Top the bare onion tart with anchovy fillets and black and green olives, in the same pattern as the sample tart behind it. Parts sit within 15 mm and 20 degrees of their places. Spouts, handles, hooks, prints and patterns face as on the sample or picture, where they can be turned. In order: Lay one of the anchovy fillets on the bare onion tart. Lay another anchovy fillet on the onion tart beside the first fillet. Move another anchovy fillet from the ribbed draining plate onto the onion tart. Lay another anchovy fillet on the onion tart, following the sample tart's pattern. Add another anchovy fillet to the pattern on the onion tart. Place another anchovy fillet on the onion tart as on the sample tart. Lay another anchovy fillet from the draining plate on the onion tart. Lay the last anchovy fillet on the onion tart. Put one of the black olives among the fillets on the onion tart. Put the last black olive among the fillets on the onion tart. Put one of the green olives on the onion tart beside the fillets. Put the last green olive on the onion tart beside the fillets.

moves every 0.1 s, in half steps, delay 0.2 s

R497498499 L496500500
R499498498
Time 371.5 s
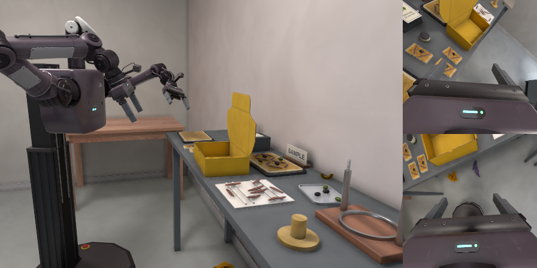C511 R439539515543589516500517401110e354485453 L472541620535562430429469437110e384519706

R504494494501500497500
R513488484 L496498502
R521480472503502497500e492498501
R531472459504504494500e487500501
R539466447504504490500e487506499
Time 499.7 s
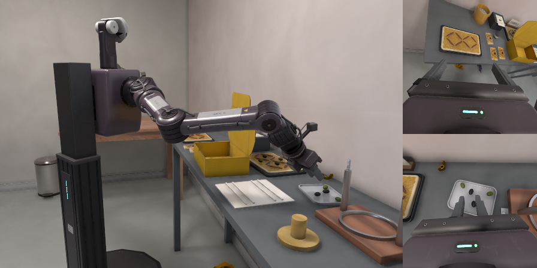C511 R591582467565571526537500407025e475539468 L430541682577562486508470405110e309519664

R497502499
hold
hold
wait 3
R495498504
hold
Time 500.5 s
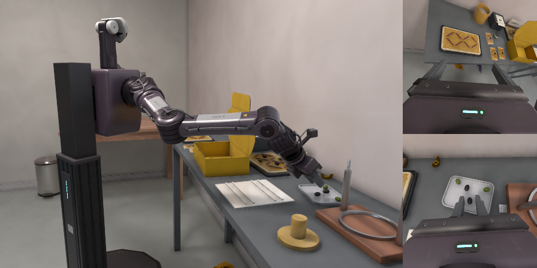C511 R590585465566571526536500407025e474540468 L430541683577562486508469405110e309519664

hold
hold
R506512504499502498500
R513526510499504498500e510518509
R513532510
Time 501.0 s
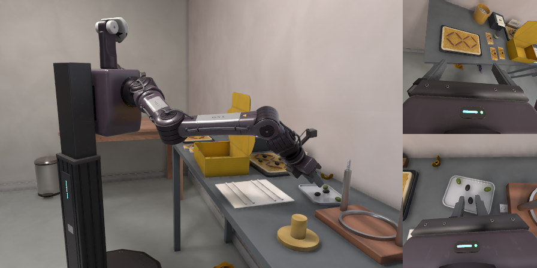C511 R590586465566571526536500407025e474540468 L430541683577562486508469405110e309519664

R507530506
R500520500
R497510499
R496504500
hold
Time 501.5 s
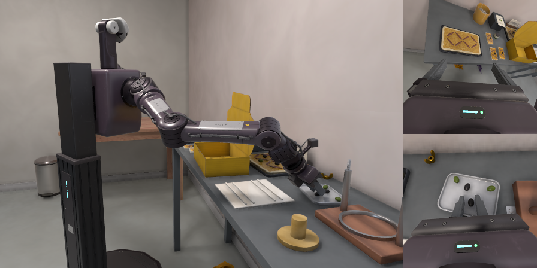C511 R593594467566571524535500406025e475543470 L430541683577562486508469405110e309519664

R498498501
R498498501500500500487
hold
hold
hold
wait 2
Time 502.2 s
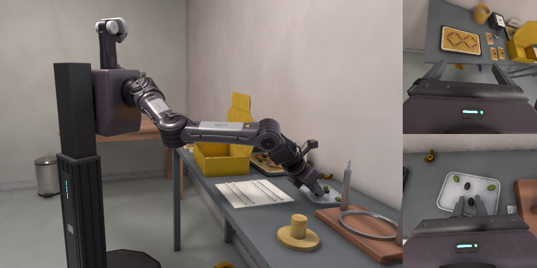C511 R593594467566571524535500406018e475543470 L430541683577562486508469405110e309519664

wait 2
R498482501
R497466503
R497448514500498500500
R500438530500494500500
R501436560500488500500e512492504
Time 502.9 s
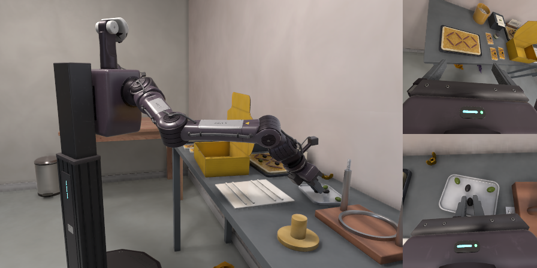C511 R593591468566571525535500406014e475542469 L430541683577562486508469405110e309519664

R503444585500482500500
R504456600500480500500
R502466605501480502500
R498468607501478502500e527490513
R496468606500476500500e528492515
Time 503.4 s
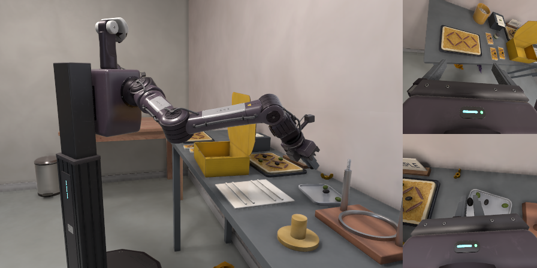C511 R594576486563571532546500411014e478539470 L430541683577562486508469405110e309519664

R494466606500476500500
R490466606500476500500
R487466605500476500500
R484464604500476500500
R482464603500476500500e534474520
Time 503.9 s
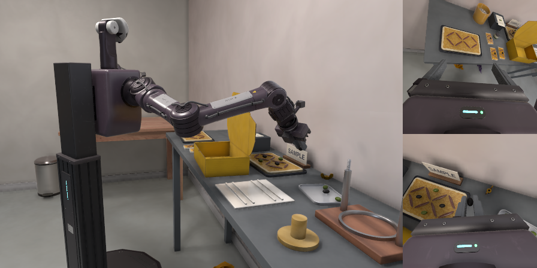C511 R593568516553572545564500424014e485535473 L430541683577562486508469405110e309519664

R477464602500474500500e533476523
R475464601500474500500
R470464601500474500500
R466464602500474500500
R463466600500474500500
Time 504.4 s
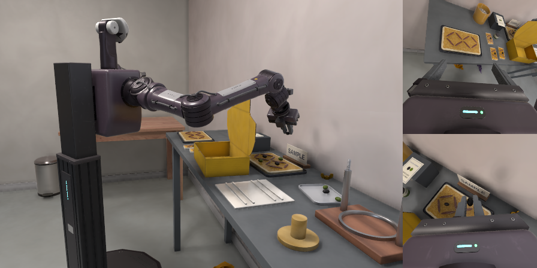C511 R589558544541572556581500441014e494527479 L430541683577562486508469405110e309519664

R461468598501474502500
R459470599500472500500
R454472599500472500500
R451474596500474500500
R447478593500474500500e523462540
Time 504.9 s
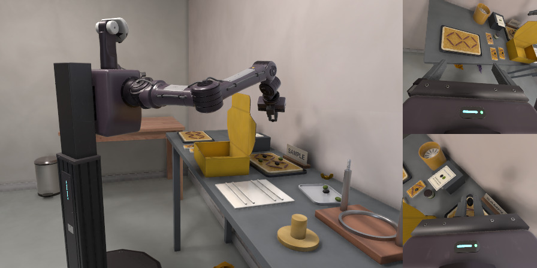C511 R579550573525573564593500464014e502517487 L430541683577562486508469405110e309519664

R443482593500472500500e521460541
R440484592500472500500
R438490591500474500500
R435494589500474500500
R434498586502474499500
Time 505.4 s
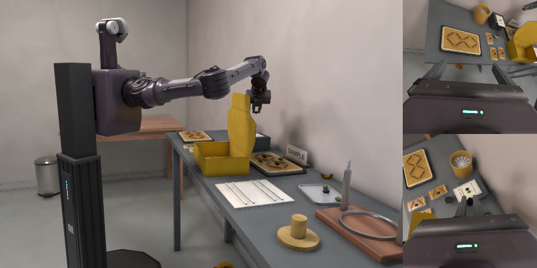C511 R564545600508573568599500489014e508507498 L430541683577562486508469405110e309519664

R430504583502474499500
R428510582500476500500e514478555
R427514580500476500500
R425518576500476500500
R425526574500478500500
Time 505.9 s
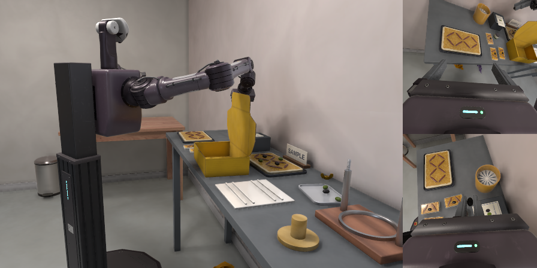C511 R546546624491573567599500514014e513501511 L430541683577562486508469405110e309519664

R426532572500480500500
R426536567502480499500
R425540564502480499500
R424544562500482500500e503506566
R426548561500484500500e500506569
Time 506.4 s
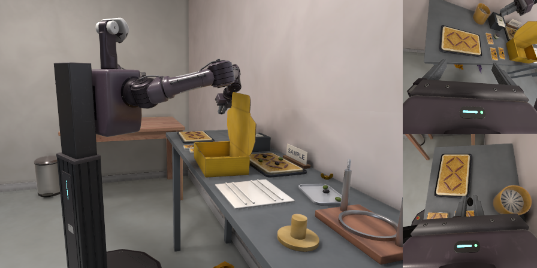C511 R525554645477574564594500534014e516500528 L430541683577562486508469405110e309519664

R426552556500484500500
R427556554500484500500
R432564550502486499500
R437568546502488499500
R451568533501490502500
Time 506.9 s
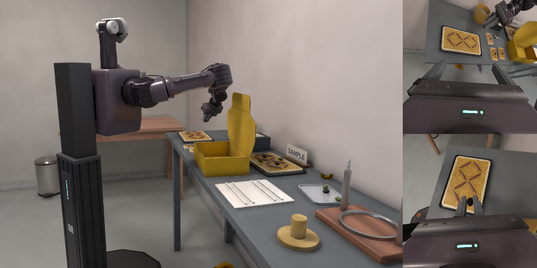C511 R504569663466574558587500550014e516503546 L430541683577562486508469405110e308518664

R468564522500492500500
R484552509
R494538502
R499526498
R500516496502500499511
